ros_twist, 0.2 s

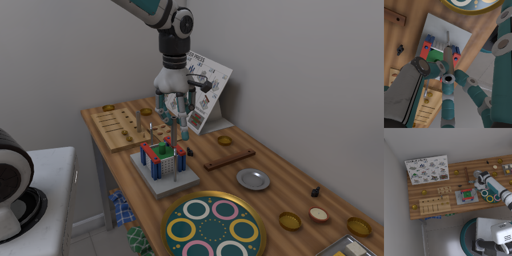R 426 230 1064, 0 -1 -100, -97 25 0, 12, tips 0 -12 146, 97 -31 142, 9 12 147, -9 13 146, -97 -31 142. Base. Camera 282 -432 1416, 25 84 -49, 96 -27 3

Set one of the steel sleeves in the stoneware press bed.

twist: {linear: {x: 0.006, y: -0.015, z: -0.009}, angular: {x: 0.00, y: 0.00, z: 0.00}}
gripper: {position: 0.000}
thumb: {thumb_x: 0.000, thumb_y: 0.000, thumb_z: 0.000}
index: {index_x: 0.000, index_y: 0.000, index_z: 0.000}
middle: {middle_x: 0.000, middle_y: 0.000, middle_z: 0.000}
ring: {ring_x: 0.000, ring_y: 0.000, ring_z: 0.000}
little: {little_x: 0.000, little_y: 0.000, little_z: 0.000}
cmd_vel: {linear: {x: 0.000, y: 0.000}, angular: {z: 0.00}}
